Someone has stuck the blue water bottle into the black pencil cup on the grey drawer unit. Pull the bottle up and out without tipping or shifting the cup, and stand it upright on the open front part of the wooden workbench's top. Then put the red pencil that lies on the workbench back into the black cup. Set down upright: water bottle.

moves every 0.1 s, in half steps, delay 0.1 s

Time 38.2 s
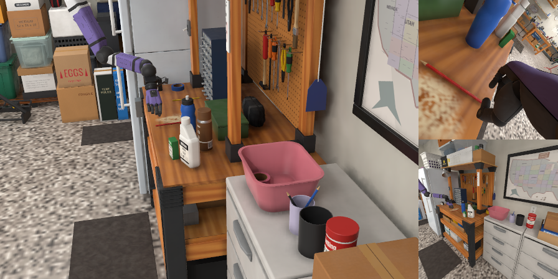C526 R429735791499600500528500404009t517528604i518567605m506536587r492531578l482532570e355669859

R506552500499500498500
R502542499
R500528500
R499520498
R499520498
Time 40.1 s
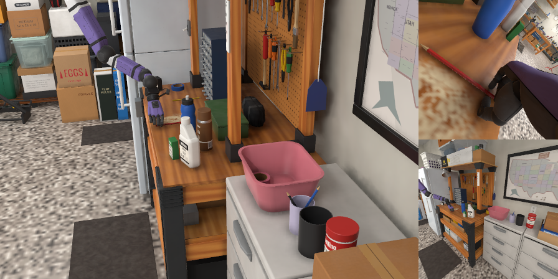C526 R430746790501600499527499404003t517532604i518563604m506536587r492531578l482532570e356668858

Rt500502500i500496500
Rt500502500i500496500
Rt500502500i500496500
Rt500503501i500496500
Rt500503501i500496500
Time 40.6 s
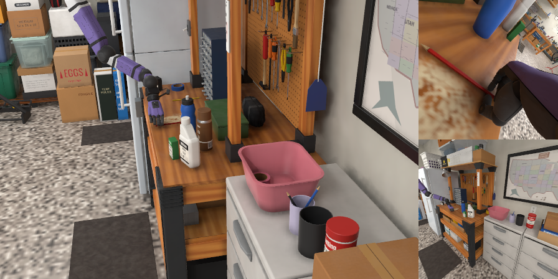C526 R430747790501600500527500404000t517535603i519557603m506536587r492531578l482532570e357668858

Rt501504501i501496500
hold
Rt501500500i500499500
Rt501502499i500498498m500499498r500500498l501500499
Ri500497498m500498496r500499496l501499497
Rt501504499i501496498m500498496l501499496
R496498501499500496500m500498496r500499496l501499496
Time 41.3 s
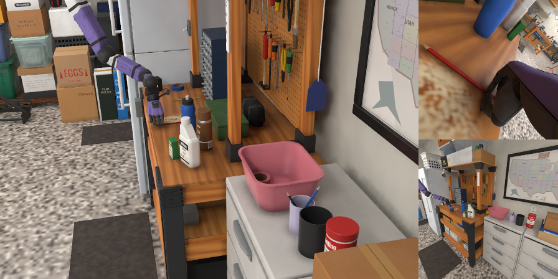C526 R430747791501600500528500404000t518538603i520554602m506535583r492530575l482531567e356668858

R496488501496500493500t500502499m500498496r500499496l501500497
R496474501495498489500t500504498m500499496r500499496l501500497
R502458499494494487500t500505498i500496498m500499496r500499496l501500497
R498446501491484490500t500505497i500495497m500499496r500499496l501500497
R501436502488474493500t500506497i501494497m500499496r500499496l501500497
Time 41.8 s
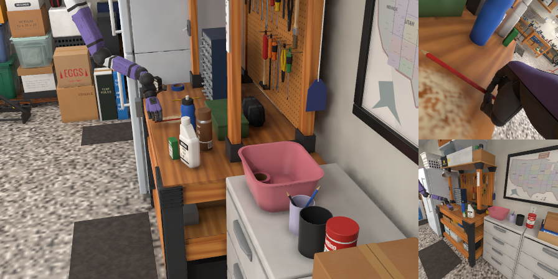C526 R430738791510599495533492406000t517539604i520554603m507533577r492529570l483531562e347672861

R498432501487468498500t501507496i502494496m500499496r500499496l501500497
R498432501485466500500
R500432500485468500500i500494496m500500497r500500496l500500497
R501434502484468502500
R502436499482468503500m500500497
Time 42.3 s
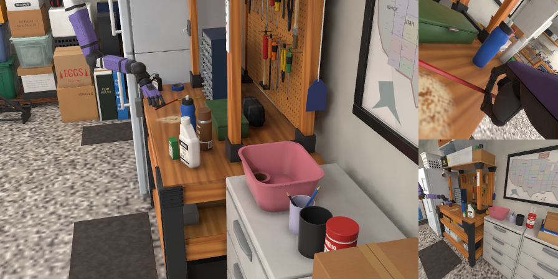C526 R430719790513598485559480422000t517539604i520553603m507532573r492528565l483531558e337676864

R501438502480470504500r499501498
R501438502479472506500
R501440504479472506500
R501440502479472506500
R500440500477474507500
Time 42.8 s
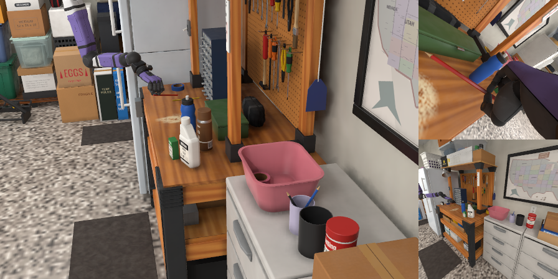C526 R430702791514594469579471446000t518539604i520553603m507532571r492529564l483531557e333677865

R502442501477474509500
R501444504477476509500
R501444502476476509500
R501444502474476510500
R500446500474478510500
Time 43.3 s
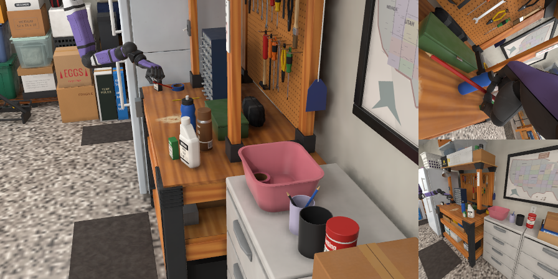C526 R430686790515586451591469474000t518539604i520553603m507532571r492529564l483531557e332677865

R501446502474478510500
R501446502474478510500
R501448502474480510500
R501450502472480510500
R501448502472480510500
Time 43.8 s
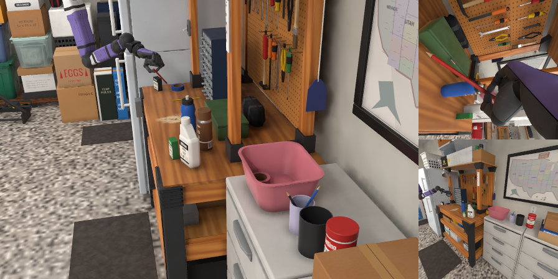C526 R431671790519573434597475500000t518539604i520553603m507532571r492529564l483531557e333677864

R501448502472482510500
R501450502472484510500
R501452502472484510500
R500452500470484511500
R500452500470484513500
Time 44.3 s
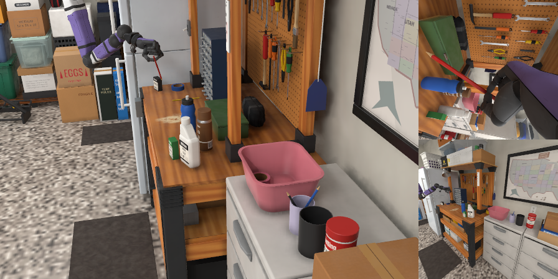C526 R431657790525554420597488522000t518539604i520553603m507532571r492529564l483531557e335676862

R500454500472486512500
R500462500476488509500
R501474502483492507500
R500486500490496503500
hold
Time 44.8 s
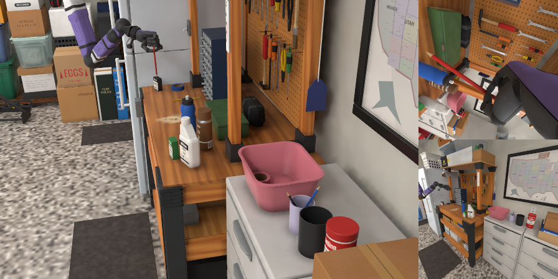C526 R431647790529540413595500532000t518539604i520553603m507532571r492529564l483531557e337675859

R500500500500500500500
R500500500
hold
B503500501
B508500502
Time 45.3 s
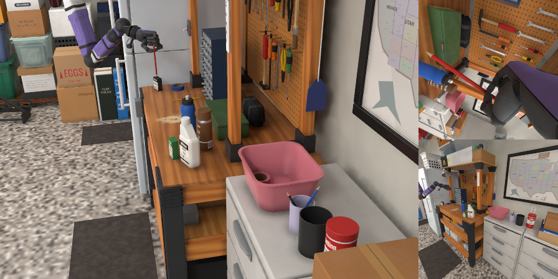C526 R431647790529540413595500532000t518539604i520553603m507532571r492529564l483531557e337675859

B514499504
B520499506
B526499507
B532499509
B537498510
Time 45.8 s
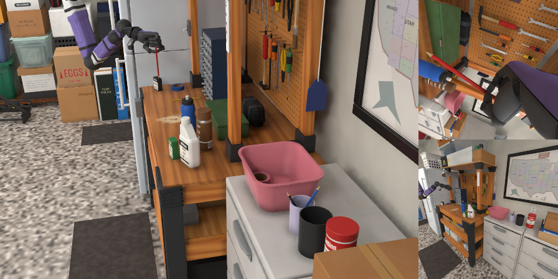C526 R436647781531540414594500534000t518539604i520553603m507532571r492529564l483531557e340675848

B542497512
B547497513
B551497514
B555495515
B559494516
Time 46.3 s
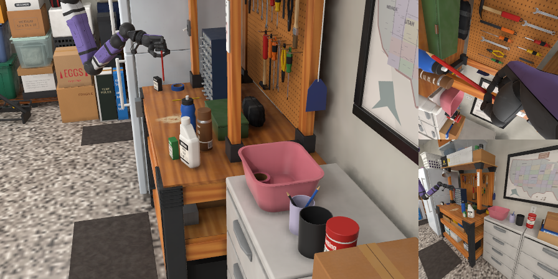C526 R445647761535540416592500539000t518539604i520553603m507532571r492529564l483531557e346675823

B562494517
B565492518
B567491519
Rt500507495i501495497m500500499 B569490520
B570488520
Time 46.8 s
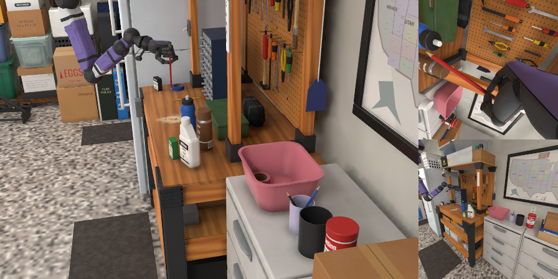C526 R458647734541540418589500545000t518539604i520553603m507532570r492529564l483531557e355675789

B571487520
B572486520
B572485520
B571484520
B570483520
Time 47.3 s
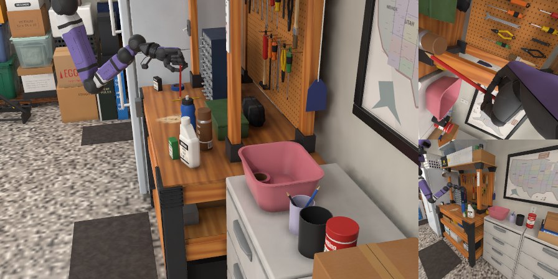C526 R471647705547540422586500552000t518539604i520553603m507532570r492529564l483531557e364675752

B568482520
B565482519
B563482518
B560481517
B557481516
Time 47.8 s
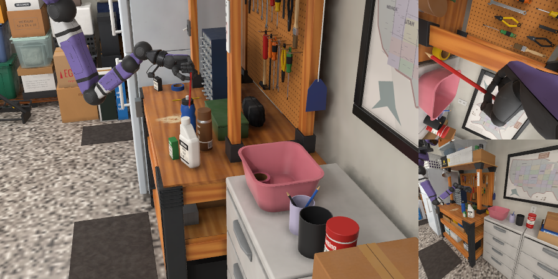C526 R482647678553540425582500558000t518539604i520553603m507532570r492529564l483531557e372675718

B553483516
B549483515
B544483513
B539485512
B535487510
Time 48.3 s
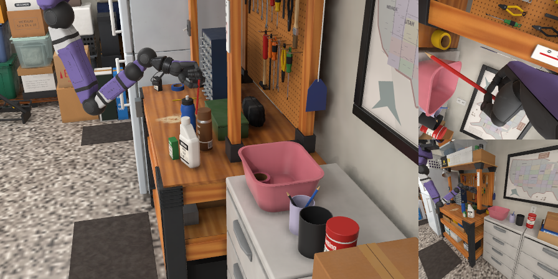C526 R490647659557540428578500562000t518539604i520553603m507532570r492529564l483531557e378675692

B530488509
B525490508
B519492506
B514494504
B509496502
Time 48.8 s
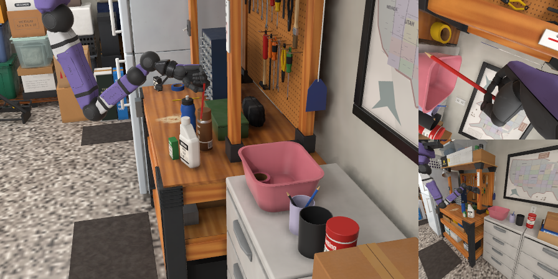C526 R494647649559540430577500564000t518539604i520553603m507532570r492529564l483531557e381675679

hold
B503499501
B507497503
B514494505
B520492507
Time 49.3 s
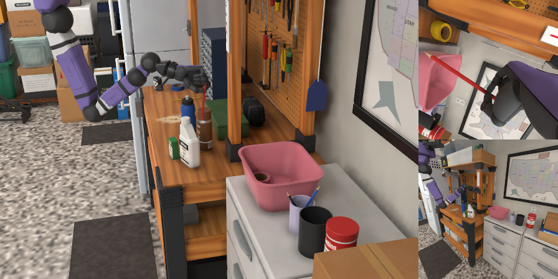C526 R495647646559540430576500565000t518539604i520553603m507532570r492529564l483531557e382675675

B525489508
B530486510
B535484512
B539482513
B543479514
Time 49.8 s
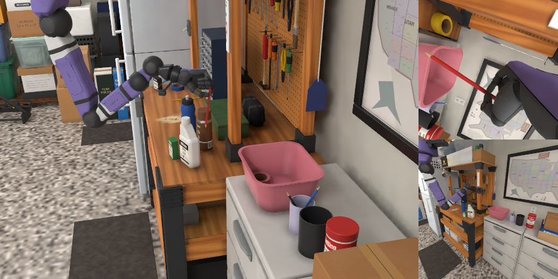C526 R501647633562540433573500568000t517539604i520553603m507532570r492529564l483531557e386675658

B547477516
B551475517
B554472518
B557469520
B559467521
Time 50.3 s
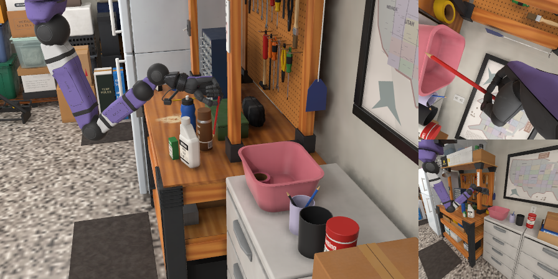C526 R509647612566540437569500573000t517539604i520553603m507532570r492529564l483531557e393675629

B560466521
B560464521
B561462521
B562461522
B561459522
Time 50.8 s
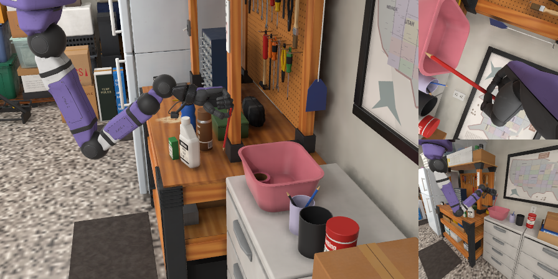C526 R519647585571540443563500578000t517539604i520553603m507532570r492529564l483531557e402675593

B559458522
B558459522
B557459521
B554458520
B551459520
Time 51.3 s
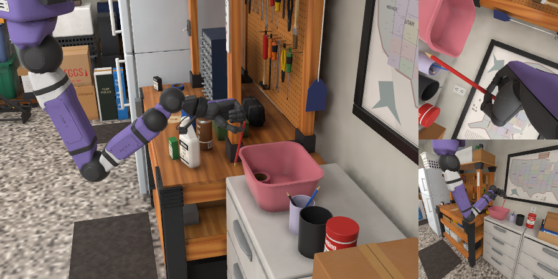C526 R527647558576540448556500583000t517539604i520553603m507532570r492529564l483531557e410675556

B549461519
B545462518
B541463517
B538466516
B534469514
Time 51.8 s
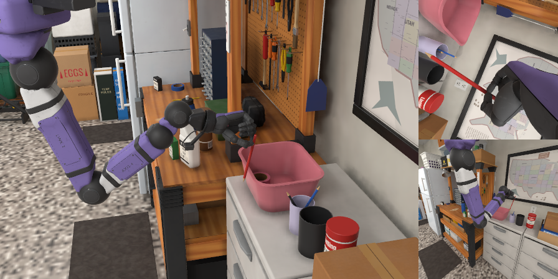C526 R533647537579540454550500586000t517539604i520553603m507532570r492529564l483531557e416675527

B530472512
B526476511
B522479509
B517483507
B513487506
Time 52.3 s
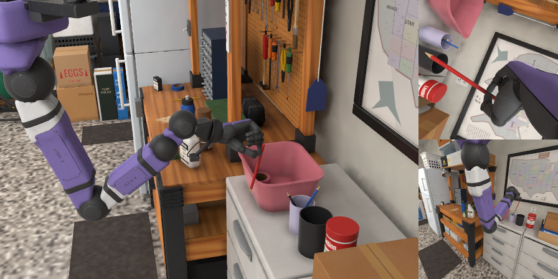C526 R536647524581540457547500588000t517539604i520553603m507532570r492529564l483531557e420675510

B508491504
B504495502
hold
hold
hold
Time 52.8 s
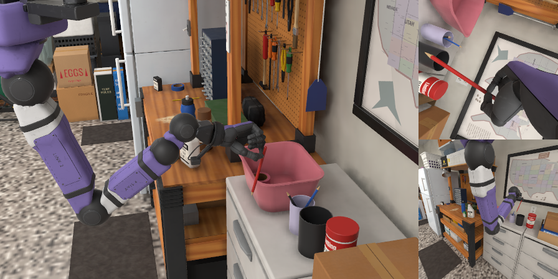C526 R537647522581540458546500589000t517539604i520553603m507532570r492529564l483531557e421675507

hold
R520506505500496500500
R543514511500490500500
R565520515500486500500
R578528519501482502500
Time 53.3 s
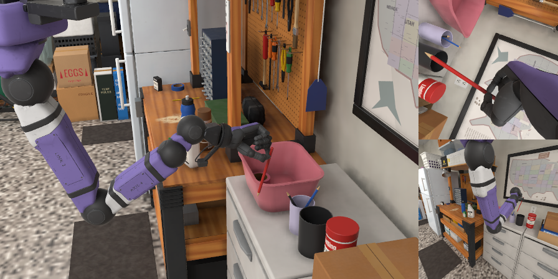C526 R545650524584540462541501591000t517539604i520553603m507532570r492529564l483531557e427673506

R592530524501478502500
R596532524502476501500
R596532524502476501500
R596532522501476502500
R596534524500478500500
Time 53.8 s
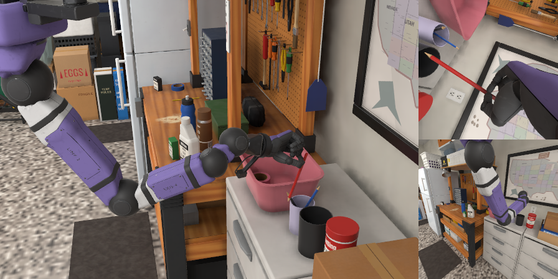C526 R571659531589542481521500598000t517539604i520553603m507532570r492529564l483531557e448662503

R590542524500480500500
R566564521
R541586513502496499500
R510604512
R495602505
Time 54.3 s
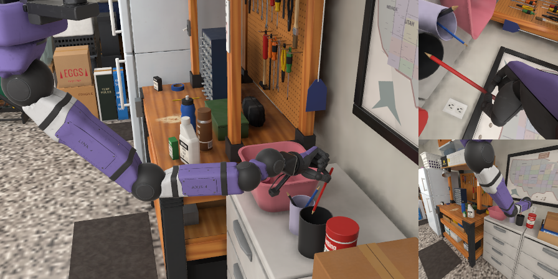C526 R586677536590542489512499599000t517539604i520553603m507532570r492529564l483531557e459654503

R487596504
R488580501
R490560503
R492544502
R496532501
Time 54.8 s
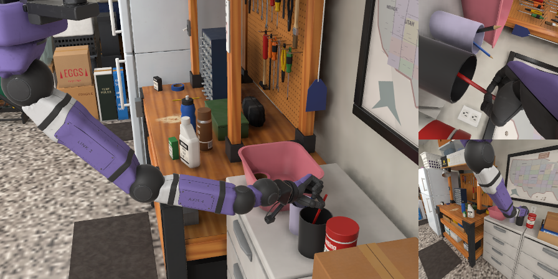C526 R583697537590542489512499599000t517539604i520553603m507532570r492529564l483531557e458655504

R496526501
R498516501
hold
R500500500
hold
hold
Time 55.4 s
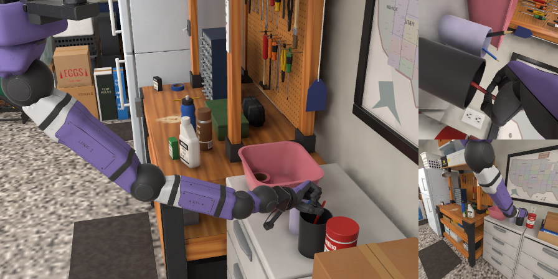C526 R583701537590542489512499599000t517539604i520553603m507532570r492529564l483531557e458655504

hold
Rt500504498i501498499r500500499
Rt501500500i500500499r500500499
Rt500498500i500501500r499500500
Rt500497500i499503501r499500500
Rt499496500i499504501r500501500
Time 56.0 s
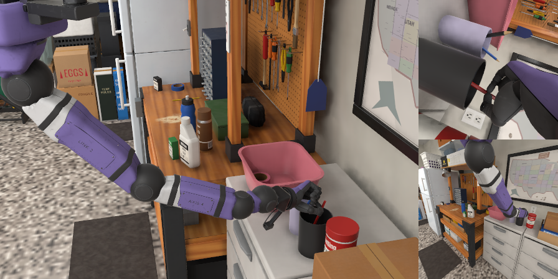C526 R583701537590542489512499599000t518537604i520555603m507532570r492529564l482531557e458655504

Rt500492500i499509502m500500503r500500503l500500502
Rt500491500i498511501m500499507r500499505l501499506
Rt501494500i499509501m500502511r500499507l500501507
Rt500498500r500502508l500500507
Rm500502506l500502508
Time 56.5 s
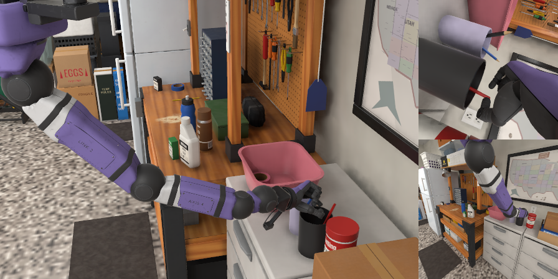C526 R583701537590542489512499599007t518528604i518567605m507533580r492529572l482531564e458655504

R498490501m500501503r499502505
R496474499m500501503l500501502
R489454499m500501503r500501502l500501502
R481436499m500501503l500501502
R468426499m500501503
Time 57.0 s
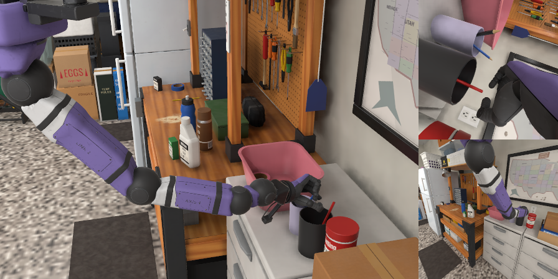C526 R580691537590542489512500599008t517528604i518568605m507535584r492531578l482532569e453659504

R456424498m499501502
R448430500m499501502l500500501
R448438500
R456450500
R468464499m500501500
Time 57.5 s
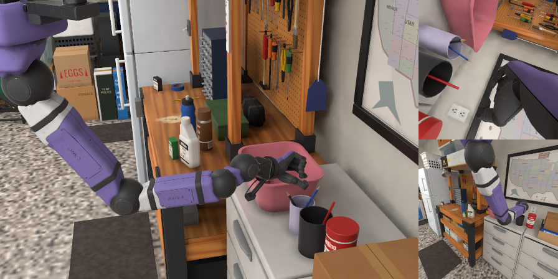C526 R567674537590542489512500599008t517528604i518568605m506536587r492532578l482532570e443666503

R482480501
R492492500
hold
hold
hold
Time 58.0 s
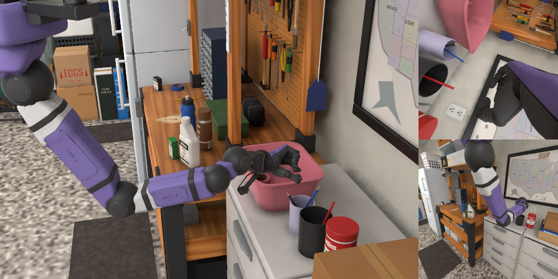C526 R565671537590542489512500599009t517528604i518568605m506536587r492532578l482532570e442666503

hold
hold
hold
hold
hold
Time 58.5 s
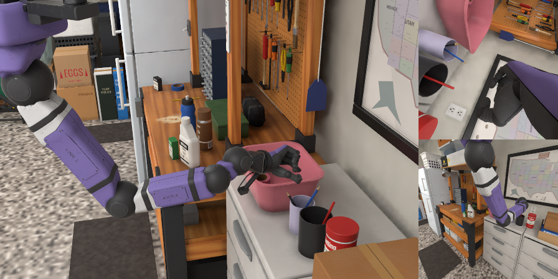C526 R565671537590542489512500599009t517528604i518568605m506536587r492532578l482532570e442666503

done
